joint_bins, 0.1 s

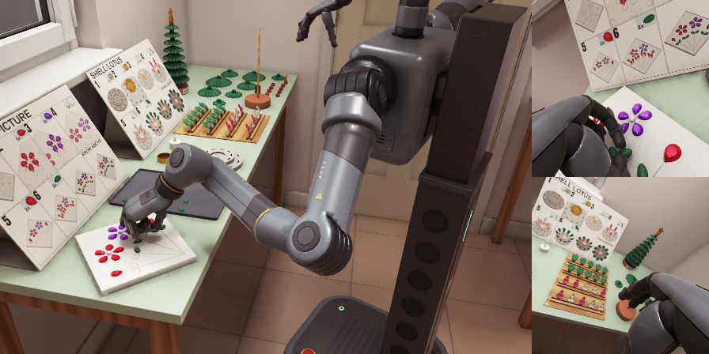R joints 69 131 -55 130 -71 56 -156, 418 -299 1096, 0 1 -100, 100 0 0, 96, tips 17 -13 122, 29 106 123, 6 107 125, -18 107 121. L joints -20 49 -4 123 9 -76 83, 449 441 792, 13 -8 -99, -57 -82 -1, 0, tips 17 -34 107, 25 -56 108, 6 -44 71, -13 -41 63. Torso joints 601. Camera -252 1021 1455, 46 -73 -50, -83 -55 3

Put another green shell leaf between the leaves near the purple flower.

128 128 128 128 128 128 128 255 128 128 128 128 128 128 128 128 128 128 128 128 128 128 129 128 129 129 127 1 128 128 128 128 128 128 128 128 128 128 128 128 128
